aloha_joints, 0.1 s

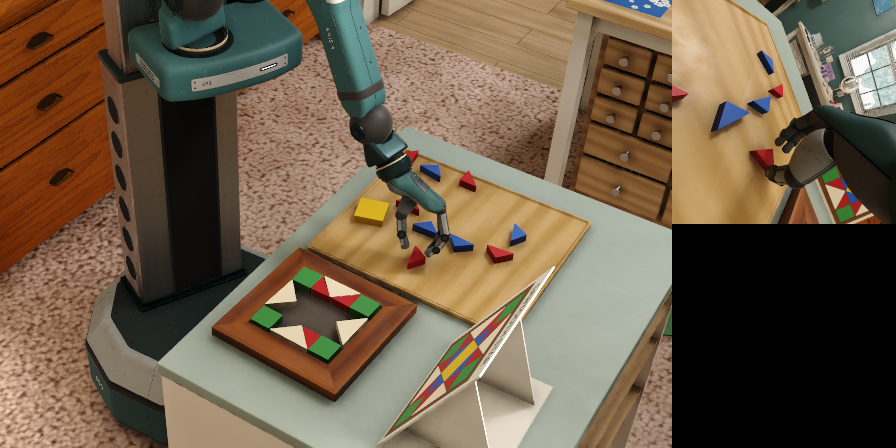R joints -17 43 111 -17 -31, 612 165 47, 24 -25 -94, 75 66 2, 30, tips 15 24 124, 24 69 125, 6 69 126. Torso joints 644. Base. Camera 1789 -756 1352, -64 41 -65, 51 86 4
[-0.298, 0.754, 1.943, -0.297, -0.537, 0.31, 0.015, 0.024, 0.124, 0.024, 0.069, 0.125, 0.006, 0.069, 0.126, 0.644, 0.000, 0.000, 0.000]

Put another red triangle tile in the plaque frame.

[-0.297, 0.798, 1.931, -0.331, -0.537, 0.30, 0.015, 0.026, 0.124, 0.024, 0.067, 0.125, 0.006, 0.067, 0.125, 0.644, 0.000, 0.000, 0.000]
